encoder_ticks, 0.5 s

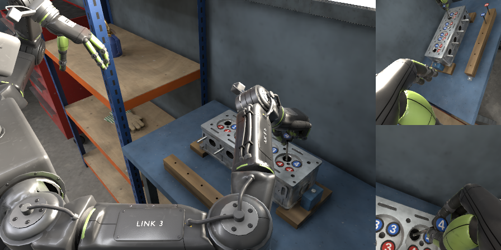R joints 95 47 -86 89 54 -70 61, 640 -267 192, 19 -1 -98, 96 -23 18, 0, tips 17 36 124, 17 55 125, 7 45 64, -10 42 58, -21 41 52. L joints 103 57 -39 124 113 -104 38, 294 189 372, -1 0 -100, -77 63 0, 96, tips 15 12 123, 21 -106 124, 4 -106 125, -13 -107 122, -28 -104 102. Torso joints 348. Base. Camera 75 -607 718, 46 66 -60, 79 -61 -6
3123,2582,1073,3060,2659,1254,2744,0,17,36,124,17,55,125,7,45,64,-10,42,58,-21,41,52,3226,2696,1603,3459,3336,863,2483,96,15,12,123,21,-106,124,4,-106,125,-13,-107,122,-28,-104,102,348,0,0,2048

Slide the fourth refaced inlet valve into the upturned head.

3120,2582,1072,3061,2655,1256,2746,0,16,41,123,17,51,123,6,44,65,-10,42,58,-21,41,53,3226,2696,1603,3459,3336,863,2483,96,15,12,123,21,-106,124,4,-106,125,-13,-107,122,-28,-104,102,348,0,0,2048
